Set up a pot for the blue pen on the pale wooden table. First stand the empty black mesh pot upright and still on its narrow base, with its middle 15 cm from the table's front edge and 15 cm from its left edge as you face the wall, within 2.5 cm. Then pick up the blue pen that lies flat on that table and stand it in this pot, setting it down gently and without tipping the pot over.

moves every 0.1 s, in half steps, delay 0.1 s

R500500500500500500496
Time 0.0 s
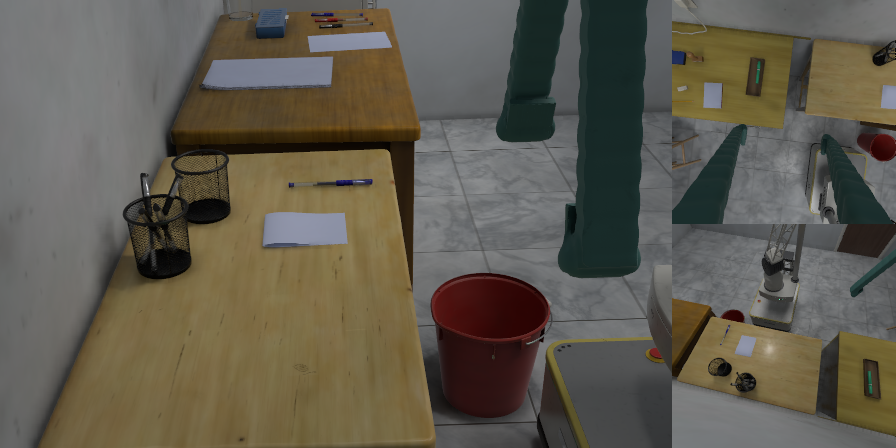C529 R536572382500600500499500600190e617493478

R494502513500502500500
R484506530500504500487
R470510557500506500500
R459516578500510500480
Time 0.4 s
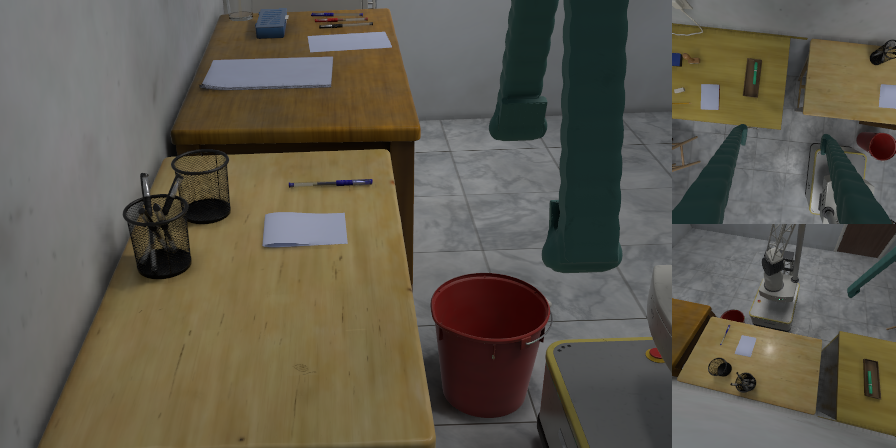C529 R534573386500600500501500600185e617493480

R452520594500512500500
R449522600500512500487
R448520602501512503500
R447522601503514503487
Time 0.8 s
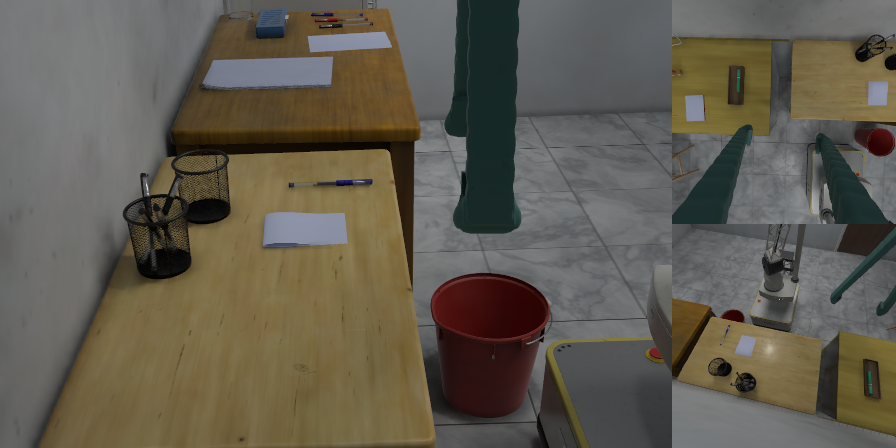C529 R524578406501600499509501600160e617489491

R448522602504514502500
R447522601504512502486
R447522601504512502500
R448522602503512503487
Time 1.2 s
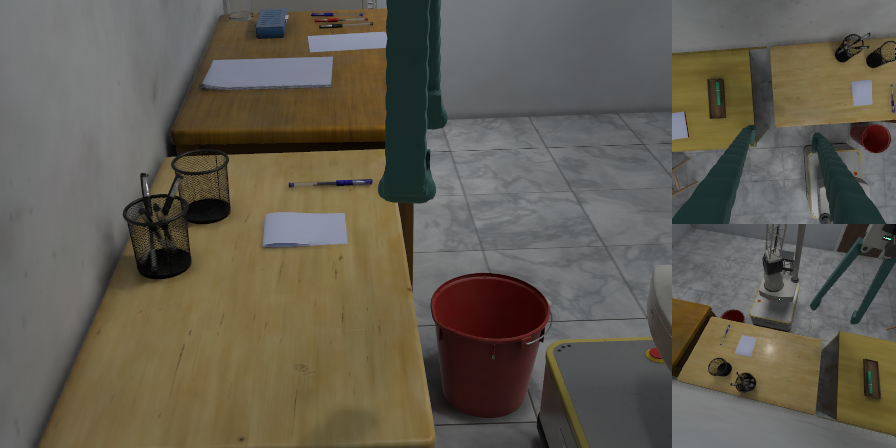C529 R512583427501600499519501598142e617487500

R447522601503512503500
R448520602504512502487
R447524601504514502500
R447524599504514502486
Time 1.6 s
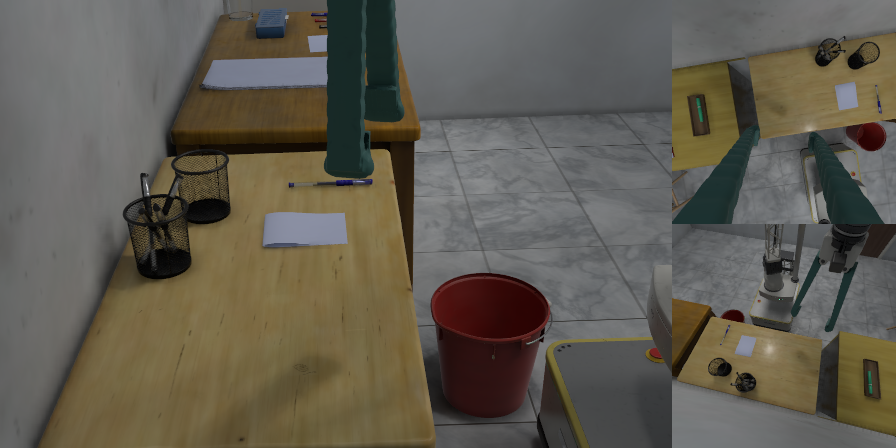C529 R501587448501600499528501596125e615486508

R447522599503512503500
R447522601504512502487
R448520602504512502500
R447524601504512502487
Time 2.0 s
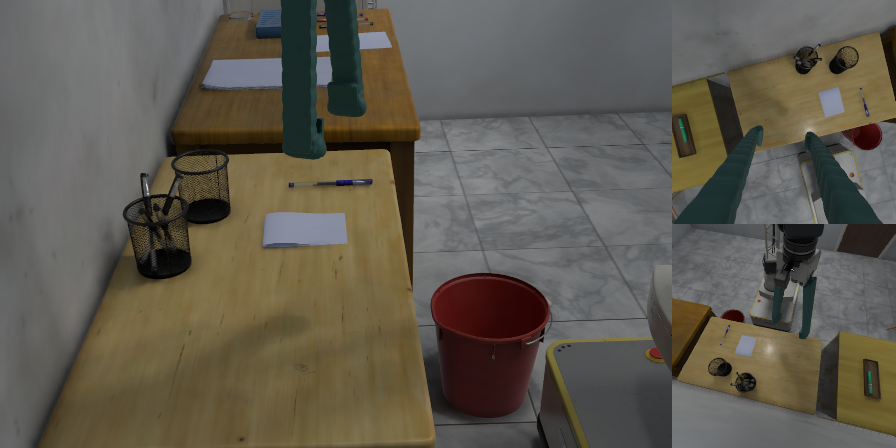C529 R490592469501600498537501593107e610487515

R447522599503514503500
R447524599504514502487
R447522599505512502500
R447524601505512502487
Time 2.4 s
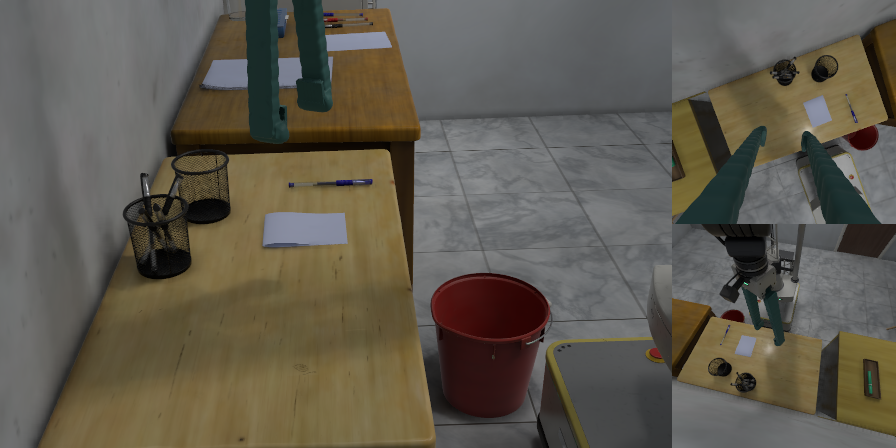C529 R479597490501600498545501589089e604488521

R447522601504512502500
R447524601504514502487
R447526601504514502500
R449522600504512502487
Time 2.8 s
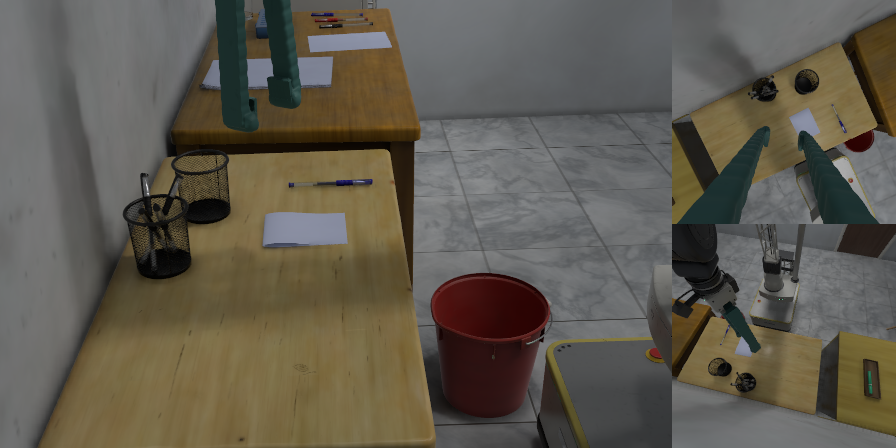C529 R468602512501600499554501584071e596491527

R447528599504512502500
R447530599504512502486
R447532599504514502500
R450536598504514502487
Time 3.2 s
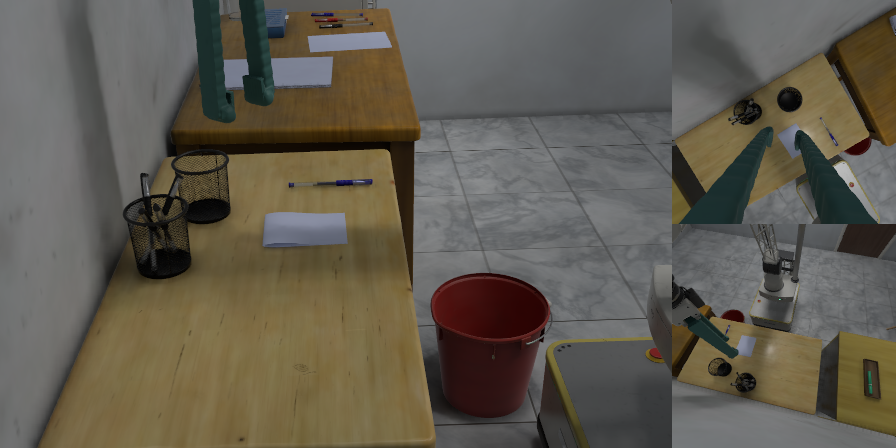C529 R457608533501600499561500579053e585496535

R452542593503512503500
R454546589503512503493
R462546571504510502500
R474542550504508502500
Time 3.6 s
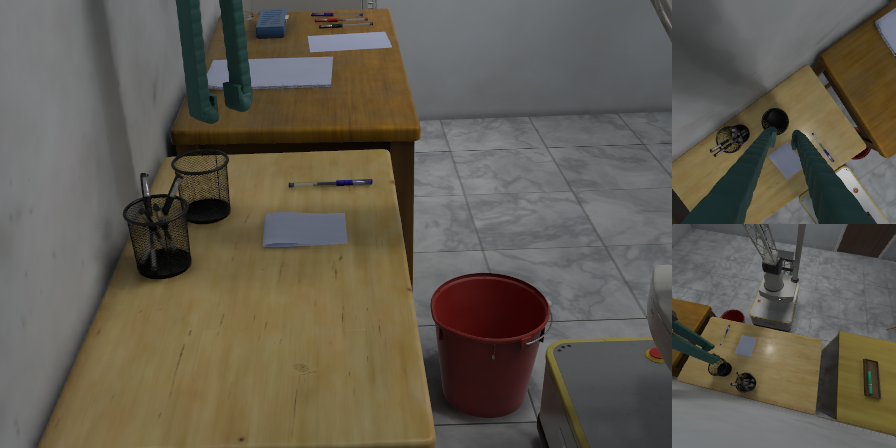C529 R447617552501600499568501573041e575502543

R486528527
R496512509
R498502499
hold
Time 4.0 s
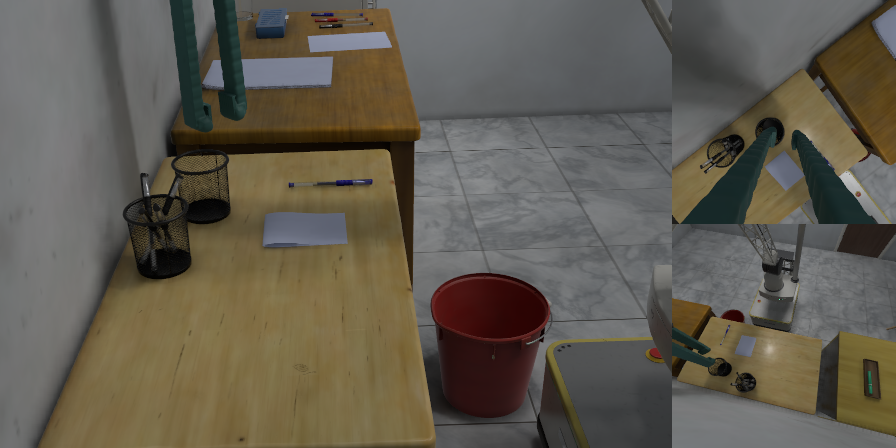C529 R444622557500600500570500571041e571504546

hold
R501512498500500500497
R502528496500500500493
R502548496
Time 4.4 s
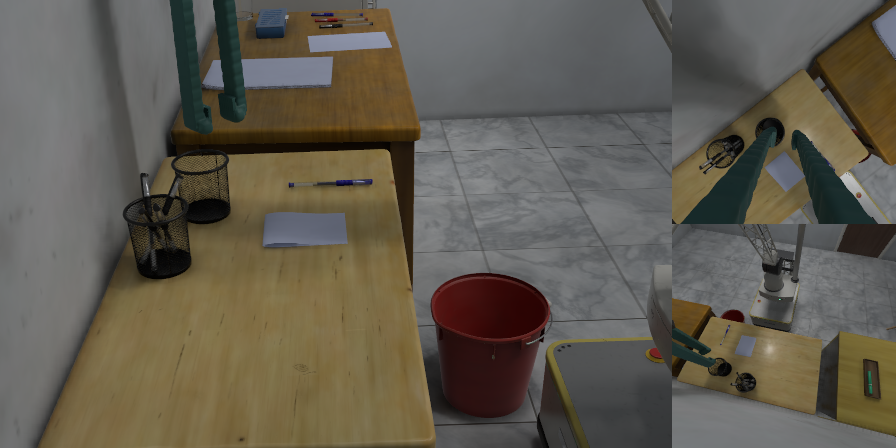C529 R444624557500600500570500571041e571504545

R502556496500500500490
R501556498
R499546497500500500496
R501538498
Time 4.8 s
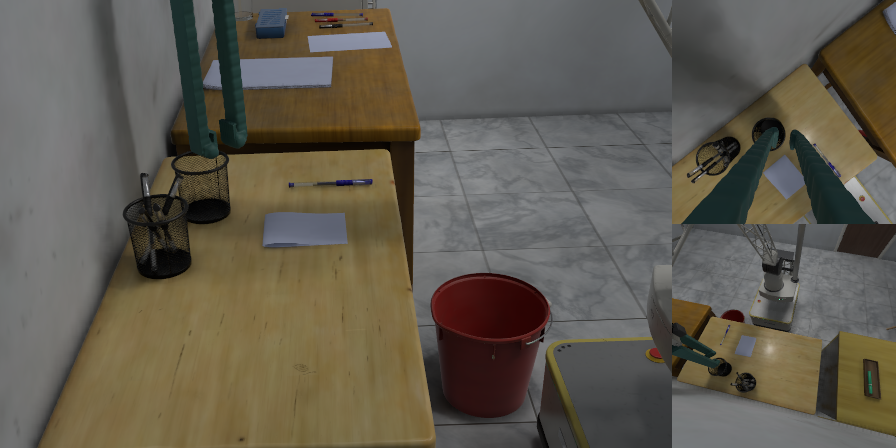C529 R444635556500600500570500571029e570505545

R500530500
R500516500
R500506500
hold
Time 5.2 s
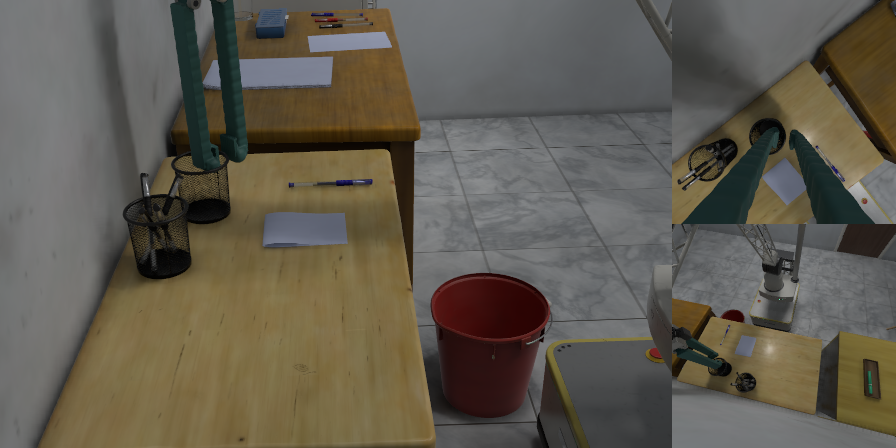C529 R444640556500600500570500571028e569506545

R500498500499500502472
hold
hold
hold
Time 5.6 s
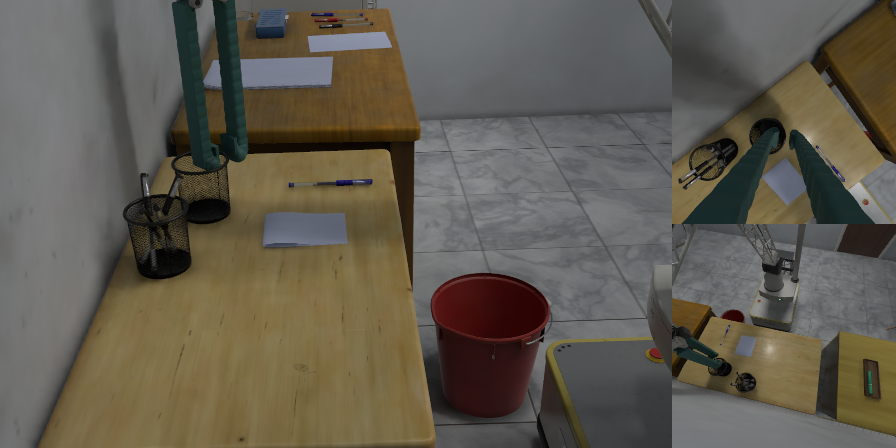C529 R444640556500600500570500571028e569505545

hold
hold
hold
hold
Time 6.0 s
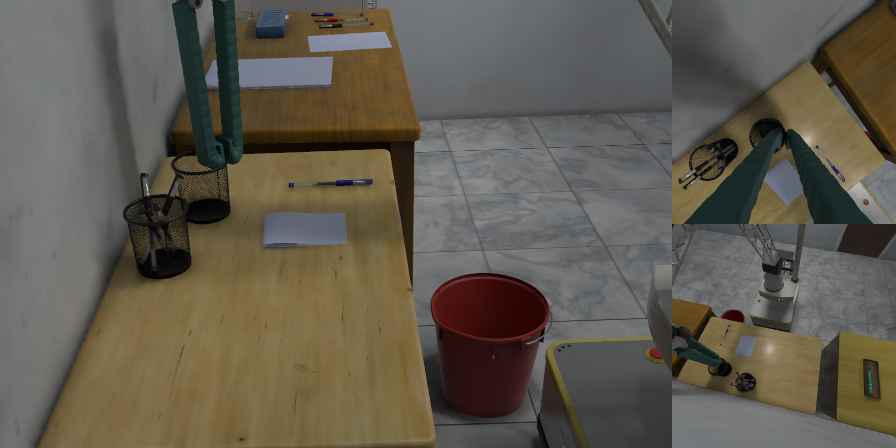C529 R444640556500600500570500571006e569505545

hold
hold
R502498501
R502484501
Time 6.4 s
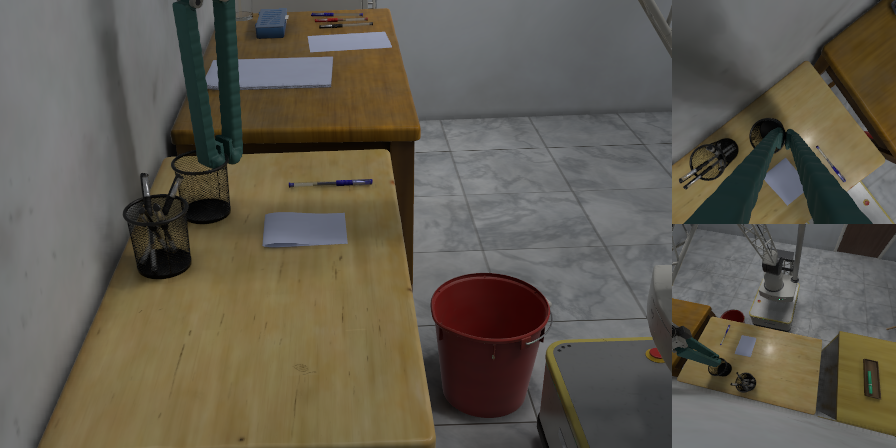C529 R444640556499600499570501571005e570505545

R500468500
R500458500
R500460500
R500474500
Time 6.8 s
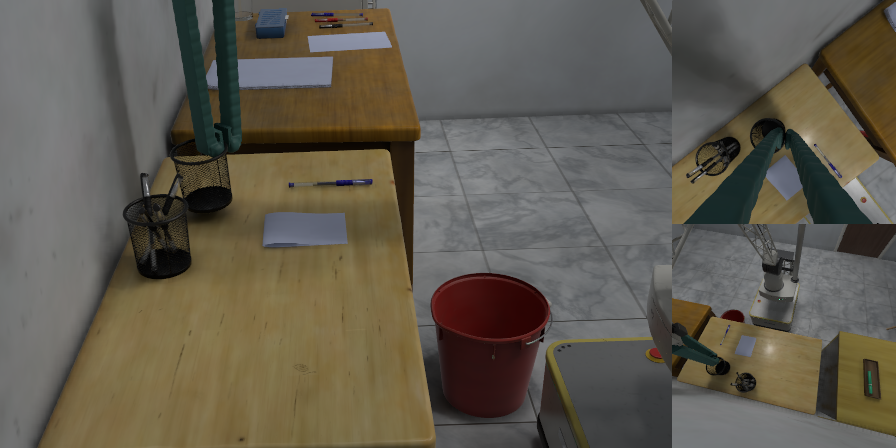C529 R444633556500600500570500571005e571505545

hold
hold
hold
hold
R518498493
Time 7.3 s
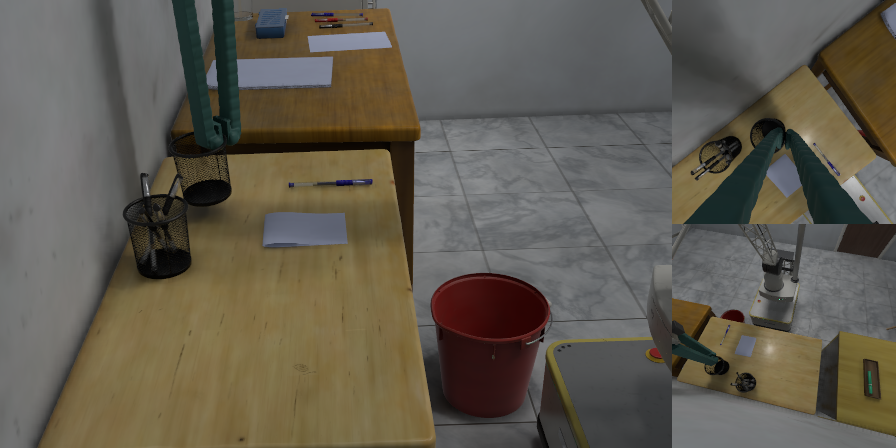C529 R444631556500600500570500571005e571504545

R539496482
R563490467499500502500
R578488453
R584488439497500501500
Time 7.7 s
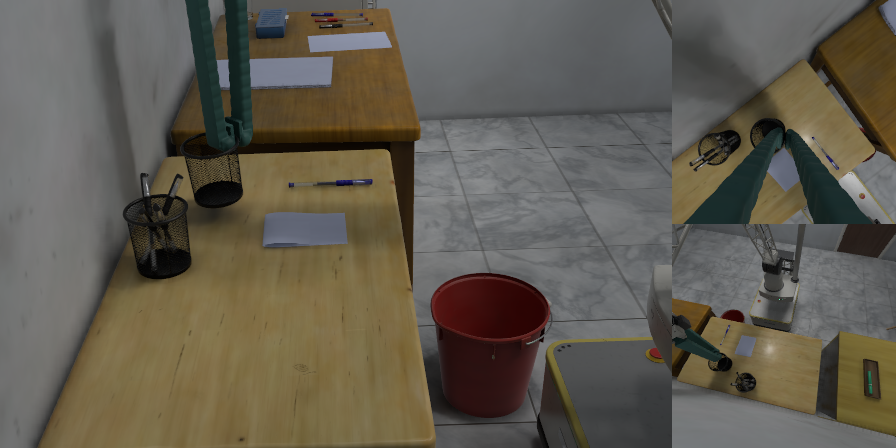C529 R451631552499600500570501571005e578500543

R581490426
R573492419496500498500
R563494412
R556496404496500500500
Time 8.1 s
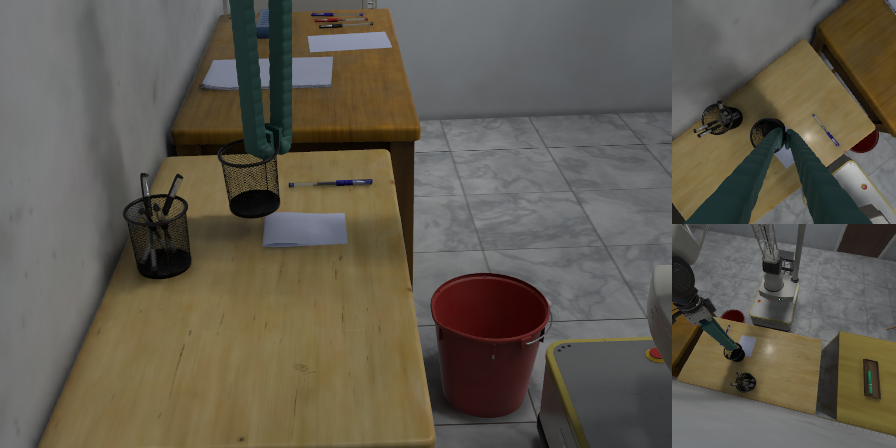C529 R468629538497600500570502571005e596491537

R549496399
R543498399494500499500
R537502396494500499500
R532502394494500499500
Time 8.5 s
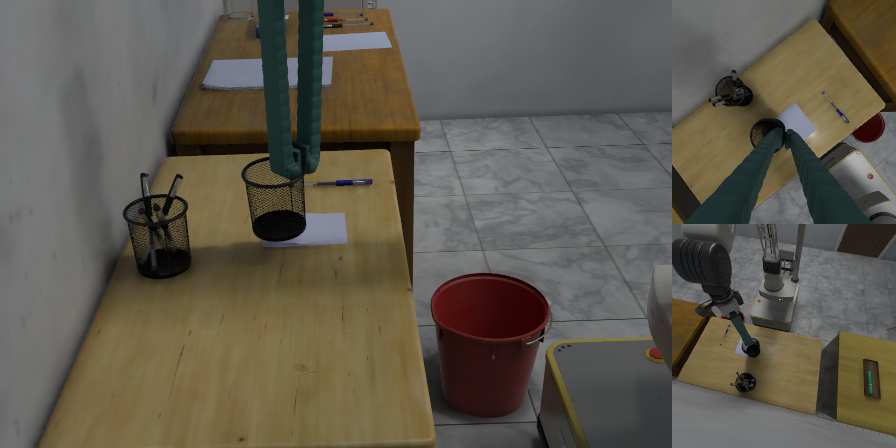C529 R479628517496600499570503571005e606487530

R527500394
R523502394493500501500
R522502392
R519502393
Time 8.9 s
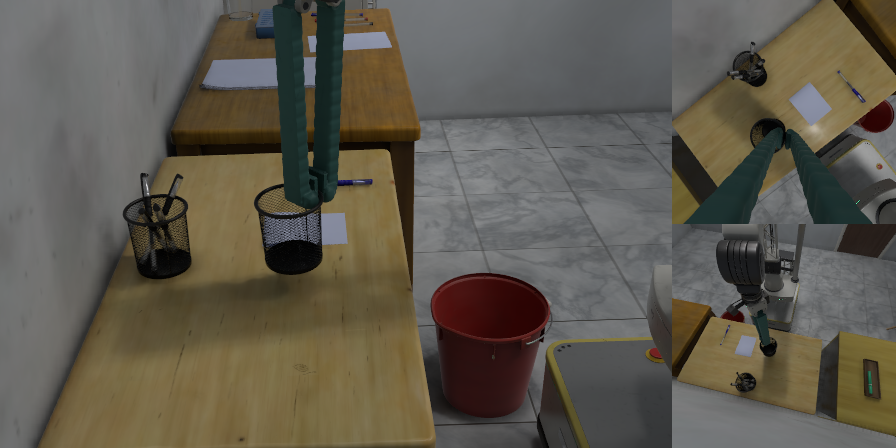C529 R485629495496600498570505571005e610486524

R515504391
R514506390
R510508393
R509520406
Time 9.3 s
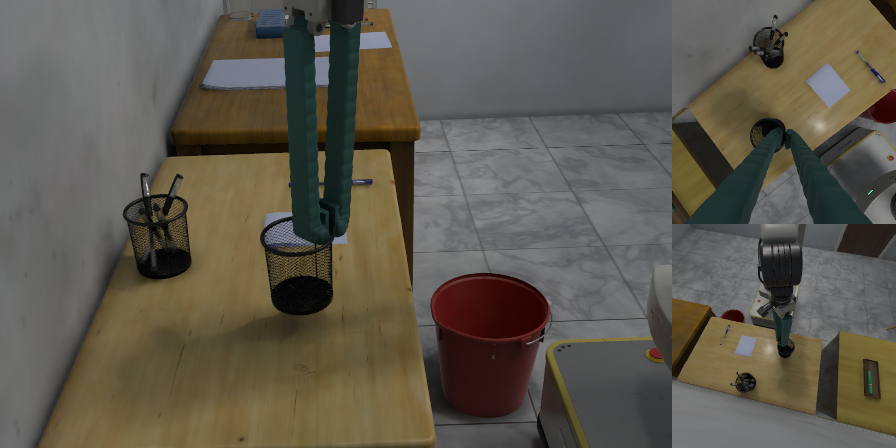C529 R489630472495600497570506571005e610487516

R507534424
R504538456
R501534483
R501528498
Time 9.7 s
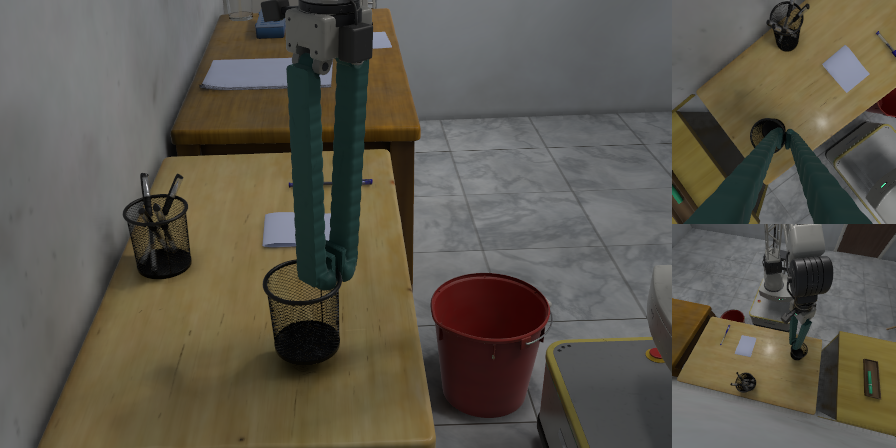C529 R490636455495600497570506571005e606489509

R499520502
R499510502
R500504500
hold
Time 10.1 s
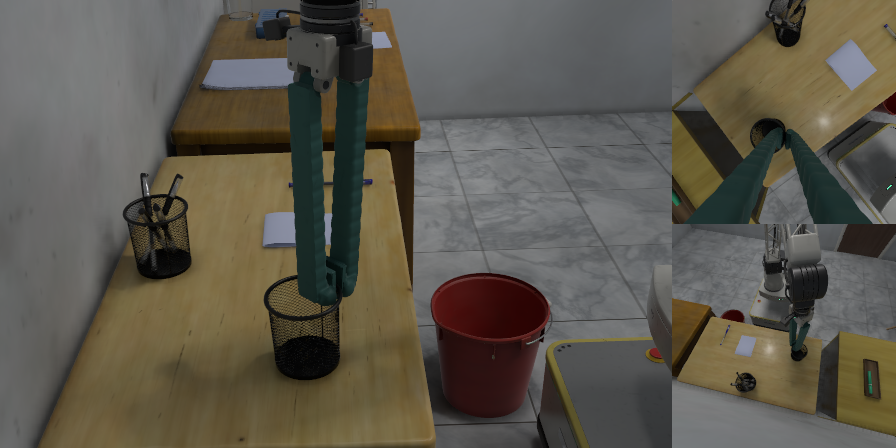C529 R490640455495600495570507571005e605489509

hold
R500502500500500500524
hold
hold
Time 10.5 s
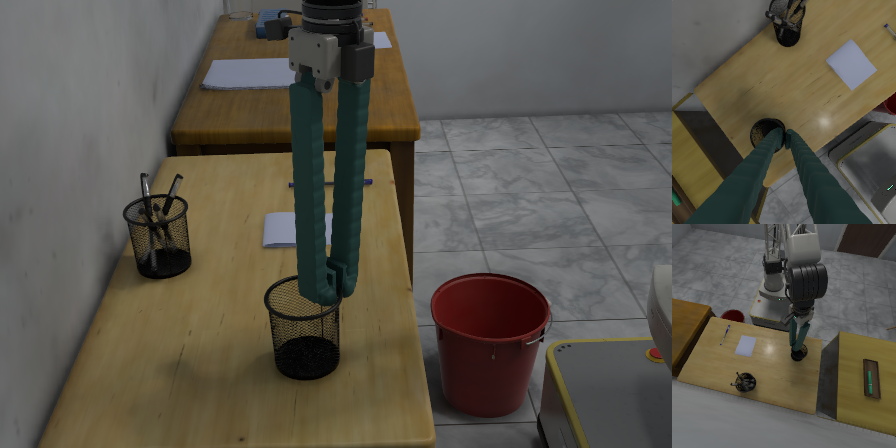C529 R490640455495600495570508571005e606489509

hold
hold
hold
hold
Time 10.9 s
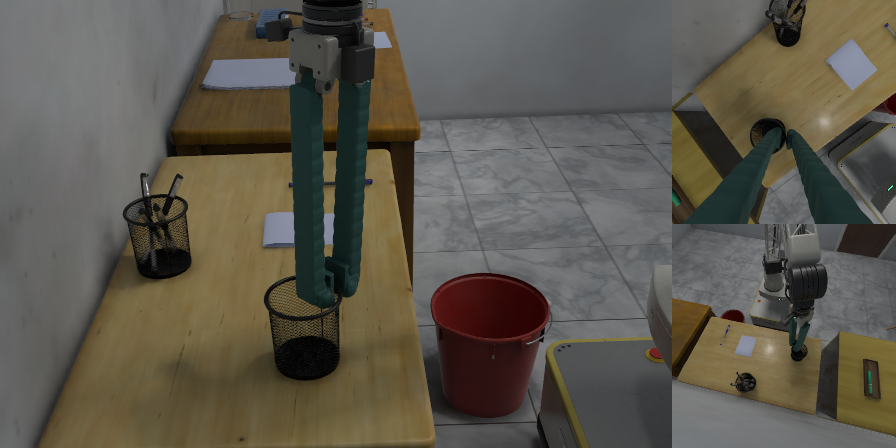C529 R490640455495600495570507571017e606489509

hold
R500488500
R500470500
R499450506
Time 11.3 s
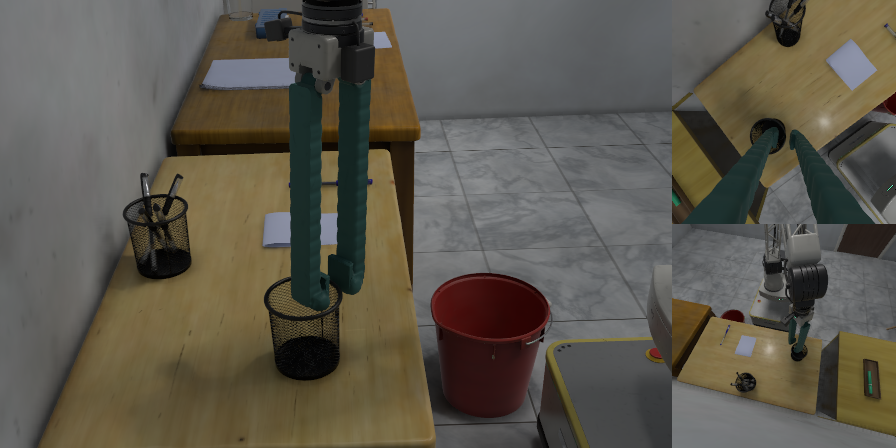C529 R490640455495600495570507571030e606489509

R498432519
R493436545500498500500
R489466578501494498500
R486498601501488498500
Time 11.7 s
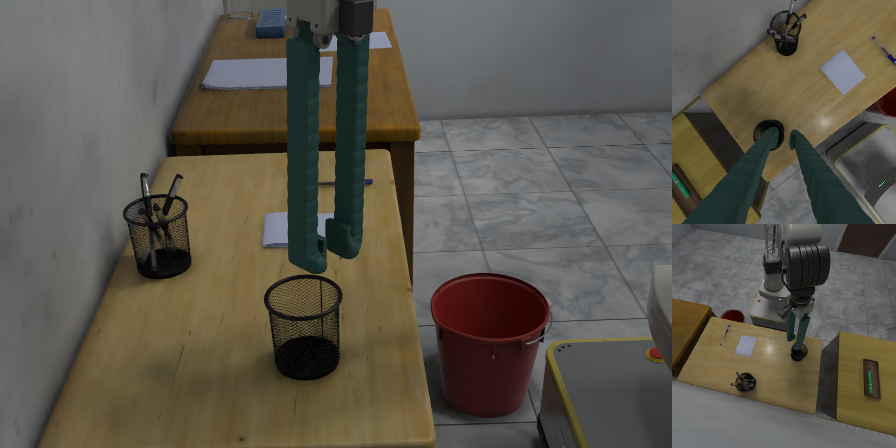C529 R490627460494600495570508571030e610487513

R483512606503482499500
R483516606504476500503
R486522605506474501500
R486522605506474501504
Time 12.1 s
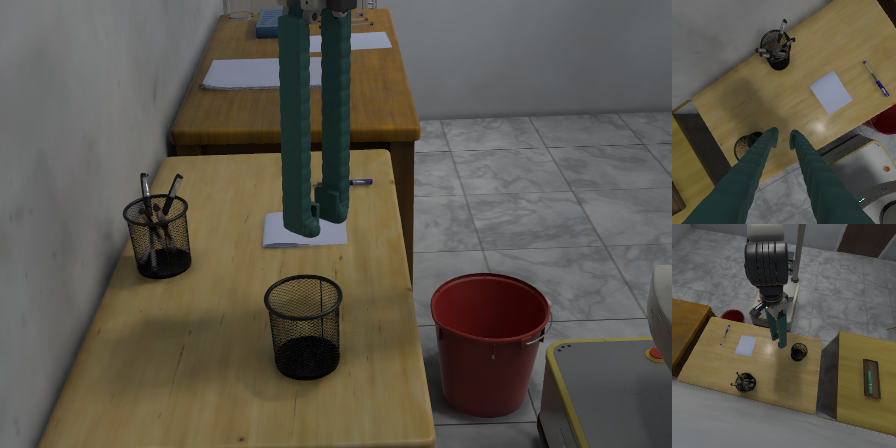C529 R486629481496600494560507579030e609486521

R486520605507474499500
R486520605507474499500
R487520604506472501500
R486520605506472501503
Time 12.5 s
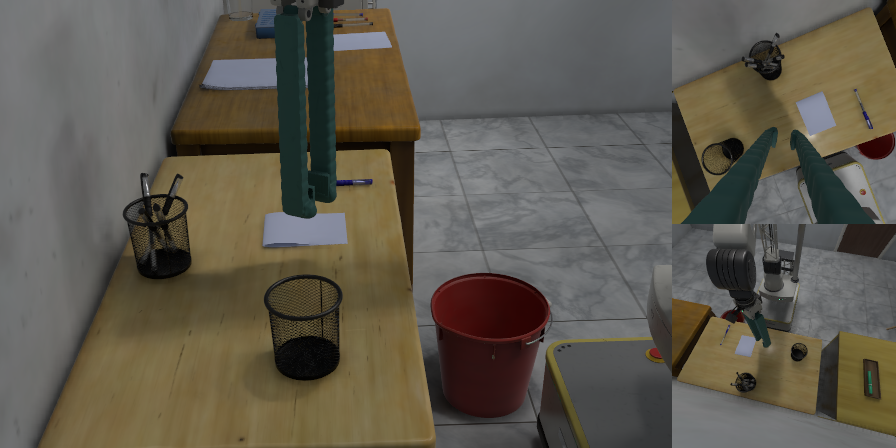C529 R483633503498600495544505590034e606487527

R486522605507474499500
R484522605507474499500
R484522605506474501500
R486522605506474501503
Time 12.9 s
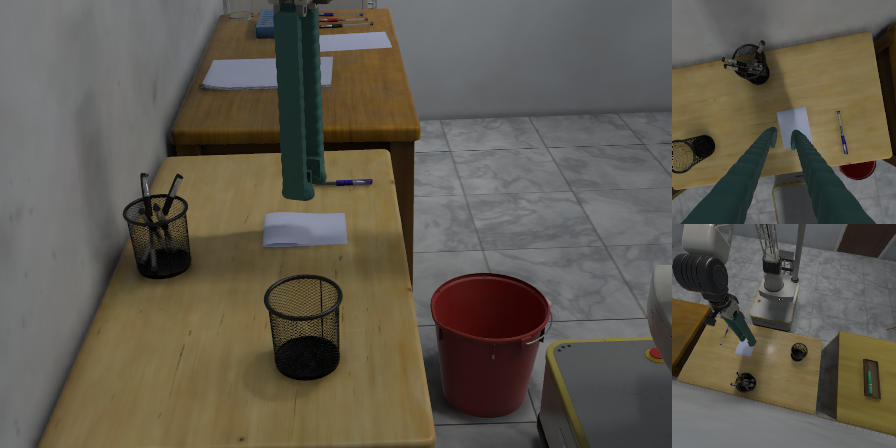C529 R480637525499600496525504597037e602488534

R486520605506474501500
R485524603506476501500
R485530603504480500500
R485536598504486500503
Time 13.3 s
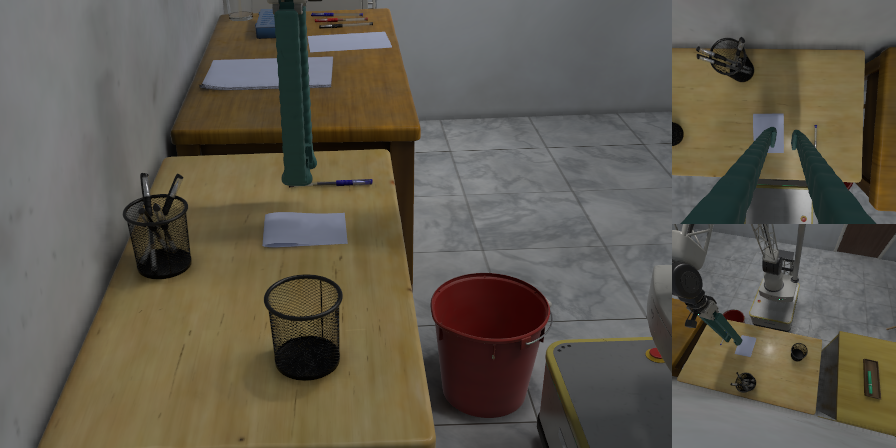C529 R477642547500600498507502600040e597490541

R485540592504492500500
R489542574
R493540551
R497526527
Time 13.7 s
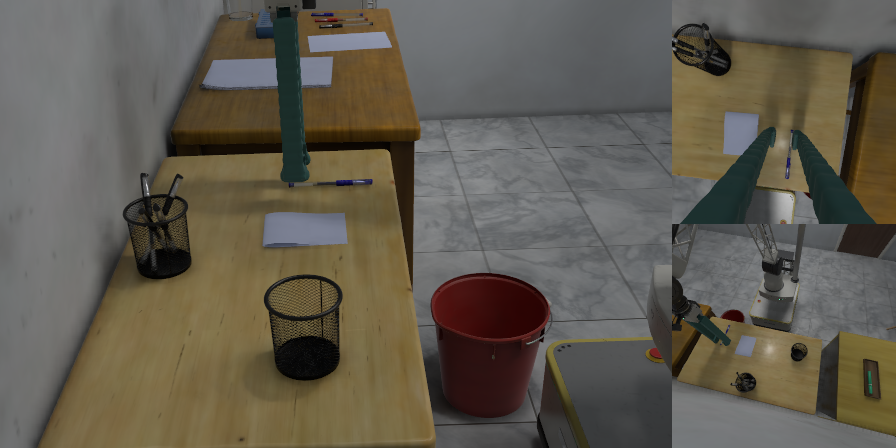C529 R474650566500600498500502600043e591494549

R500512511
hold
hold
R500500500502500501485
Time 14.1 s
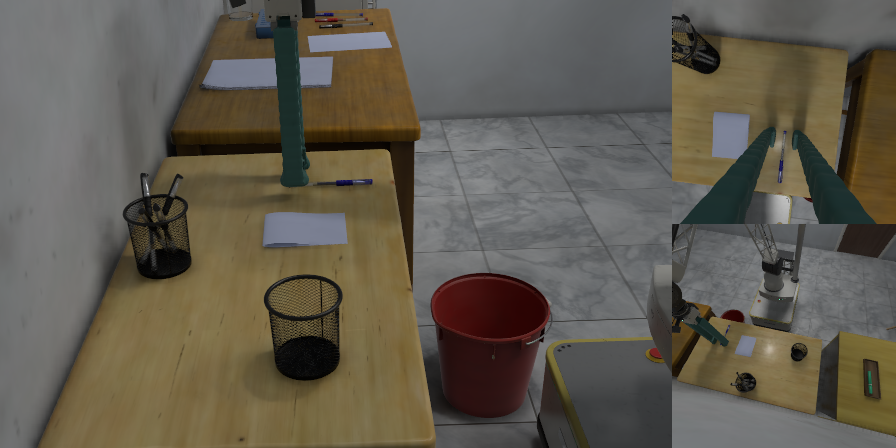C529 R474654570500600499500501600043e589495550

R500504500
R501510503
R501512503
R502512501
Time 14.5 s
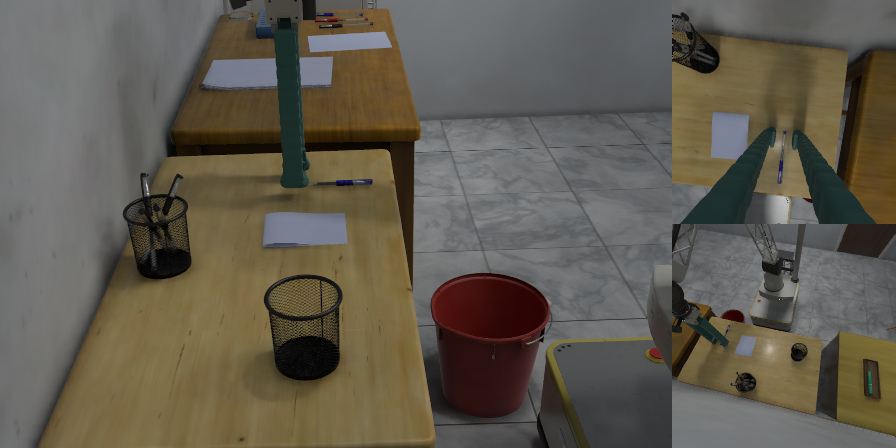C529 R474655570500600500500500600043e589495550

R500510500
R500510500
R500510500
R500512500
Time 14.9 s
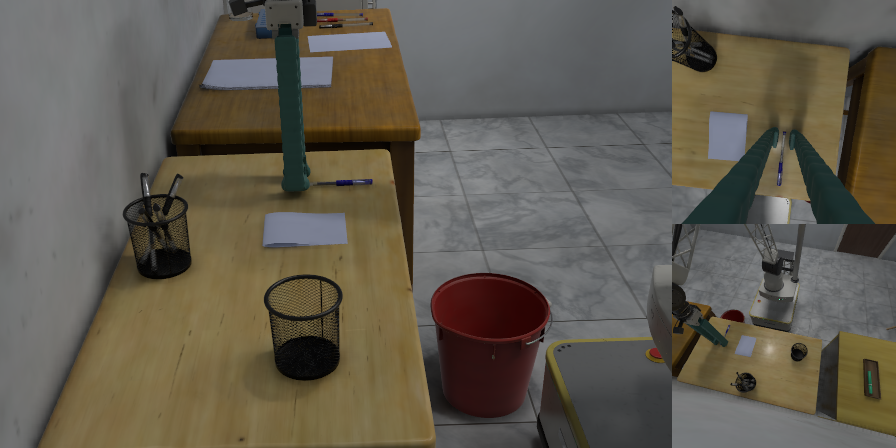C529 R474657570500600500500500600028e588495550

R500512500
R500512500
R500500500
hold
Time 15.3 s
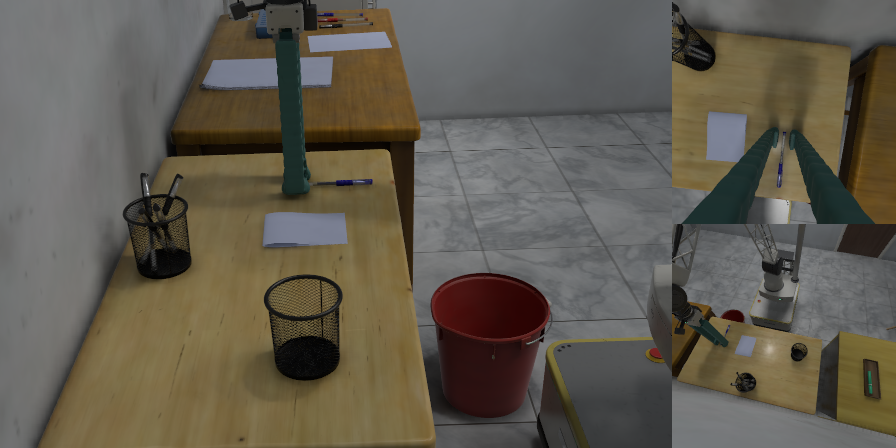C529 R474659570500600500500500600028e587495551

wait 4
R500500500500498500490
R500500500500498500490
R500500500500500500472
hold
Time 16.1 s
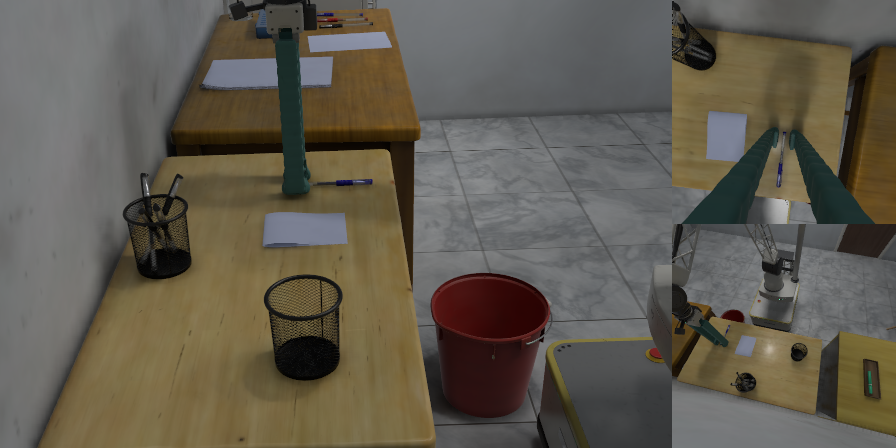C529 R474659570500600500499500600028e587495550

hold
hold
hold
hold
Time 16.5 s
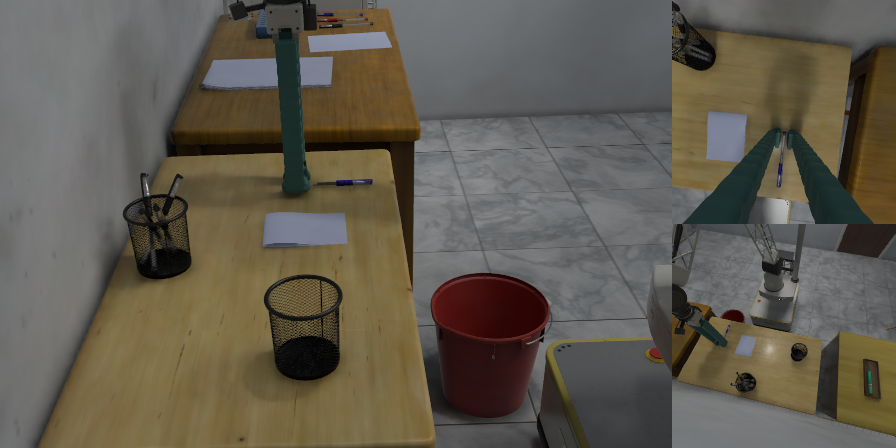C529 R474659570500600500499500600012e587495550

hold
hold
hold
hold
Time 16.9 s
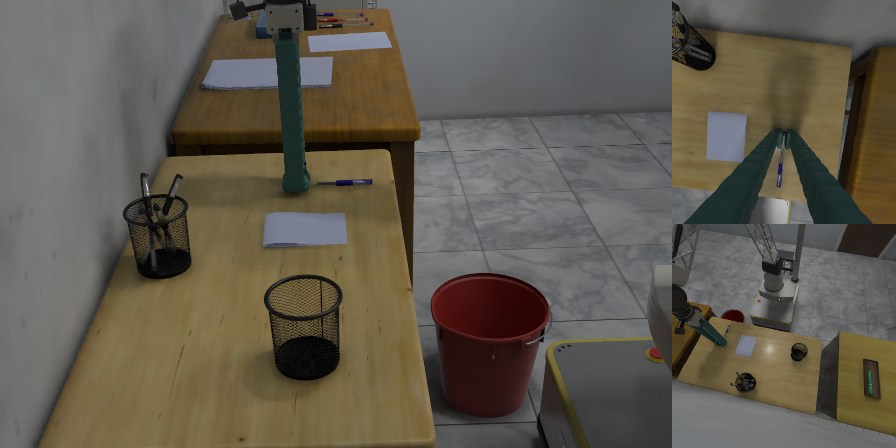C529 R474659570500600500499500600005e587495551

R500496500
R500484500
R500468500
R500450500
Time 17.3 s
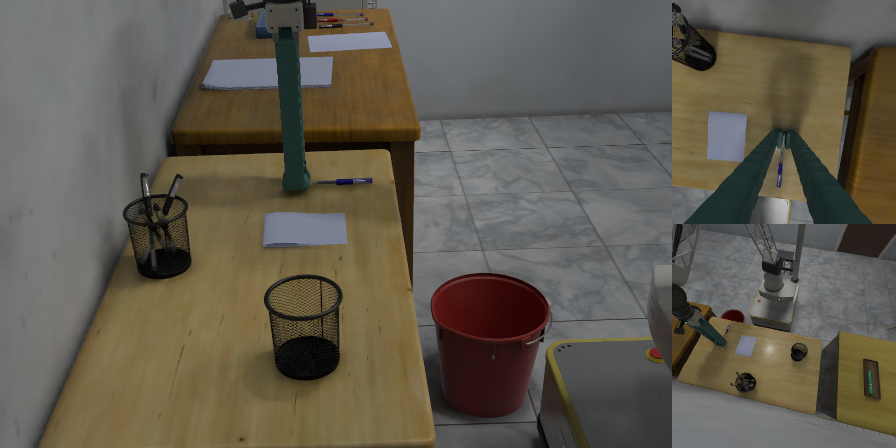C529 R474658570500600500499500600005e588495550

R500450500
R500470500
hold
hold
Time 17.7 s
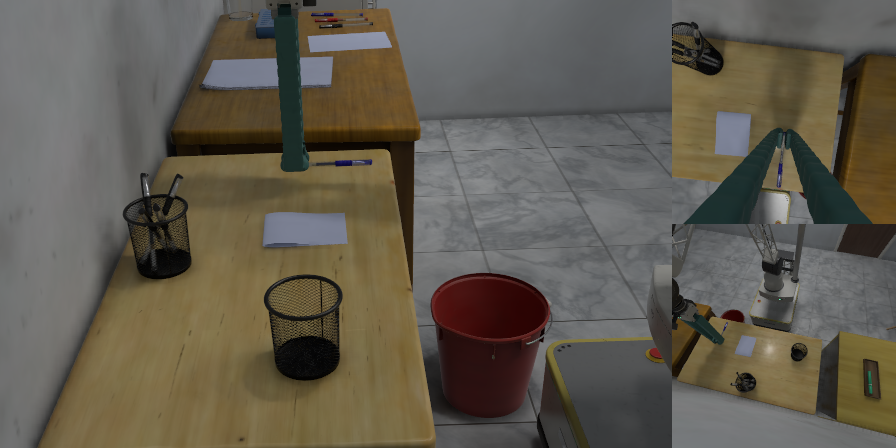C529 R474649570500600500499500600005e591493550

R499484487500496504500
R500466470500492509500
R500442450500486515500
R500428436498480519500
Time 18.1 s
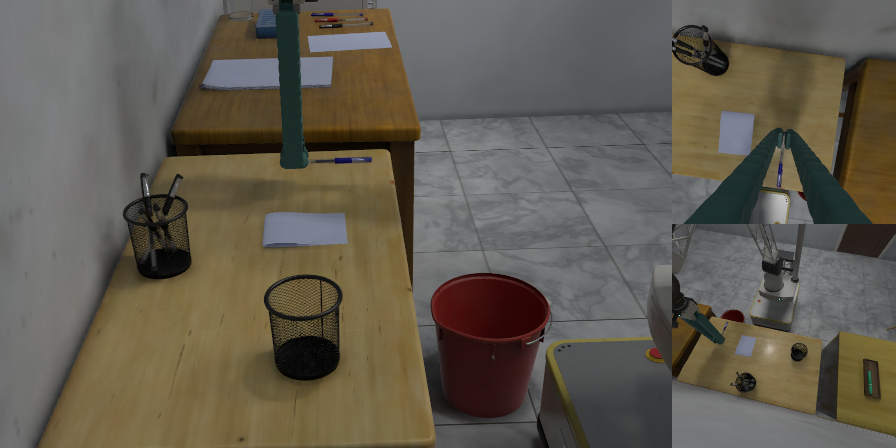C529 R474645567497600500497500600005e595492548

R502418426495478522500
R501416424494478524500
R501418419492478523500
R500420417492476523500
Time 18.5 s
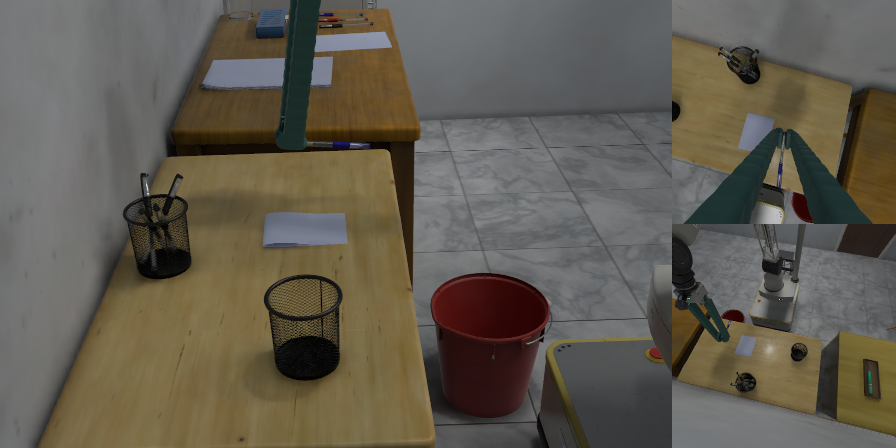C529 R474630553482598498482499598005e614484542

R501426413490476522500
R501428409490478522500
R500434406488478521500
R500440402487476520500
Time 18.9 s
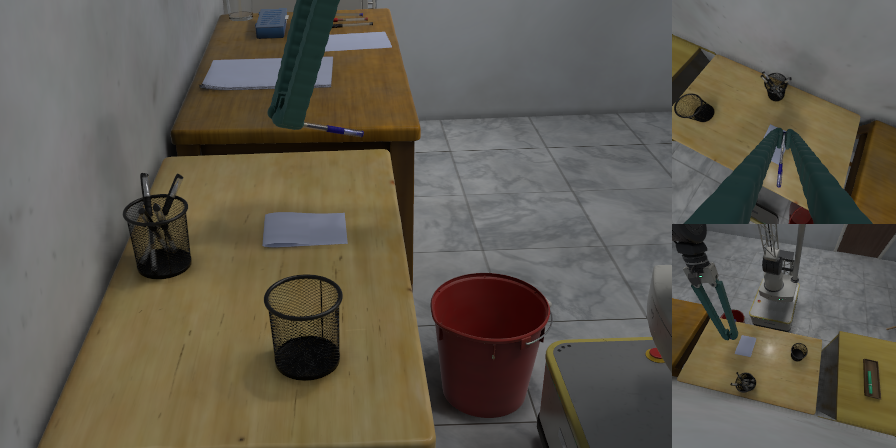C529 R474613535467594490466498594005e632479539

R501446400486476522500
R502452396486476522500
R501458393484476521500
R501468389483476519500
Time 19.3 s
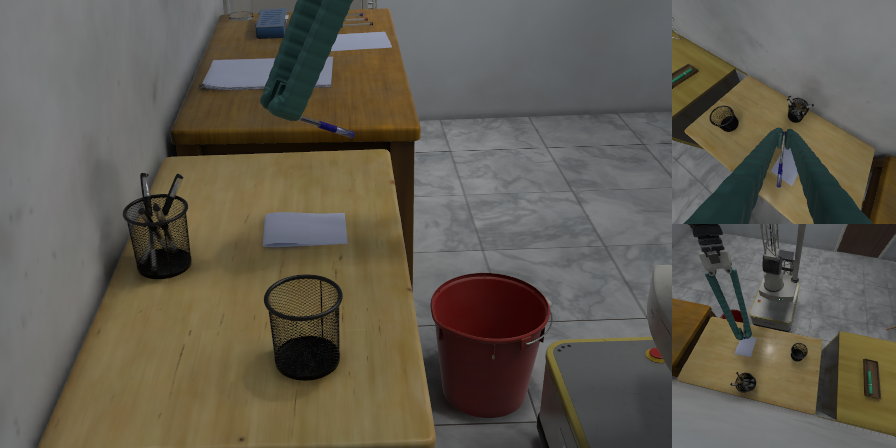C529 R474602514456587477452498588005e645477537

R500476386483476519500
R500482386483476519500
R501488384481474518500
R501496384481474518500
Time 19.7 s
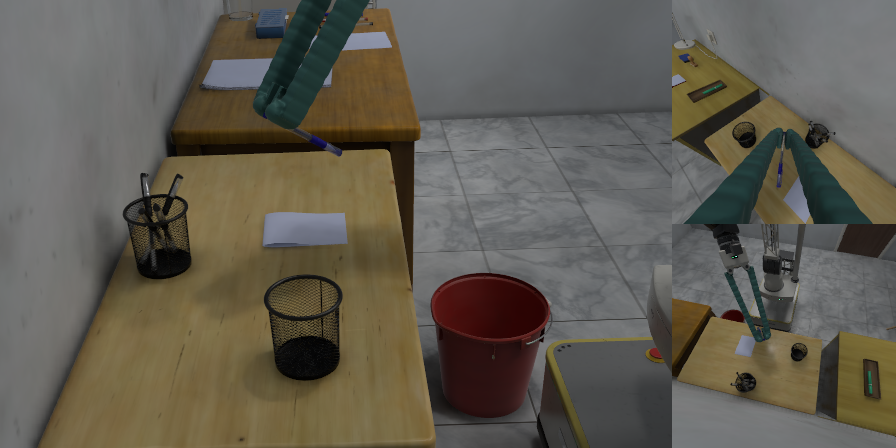C529 R475596490450578462438499579005e650477536

R501498384479476517500
R504500383479476517500
R503502385478474514500
R501504384478474514500
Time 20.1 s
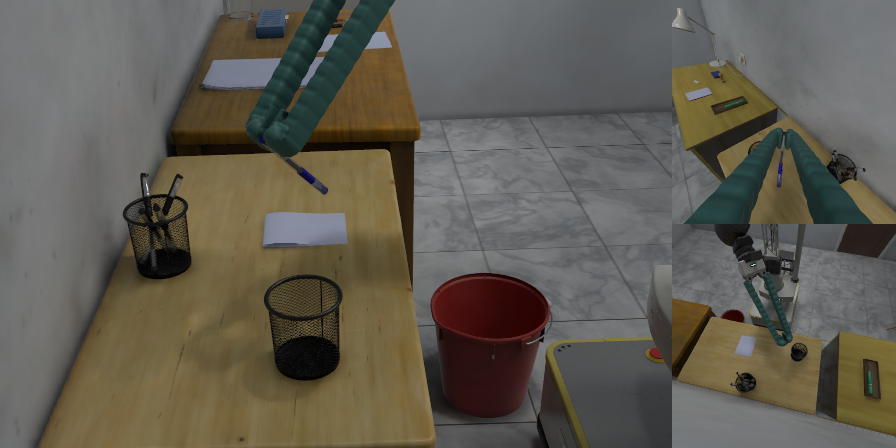C529 R475595466449566445426499568005e648477535

R499510388478476514500
R500514395479478513500
R501522419481482509500
R500522445484486506500
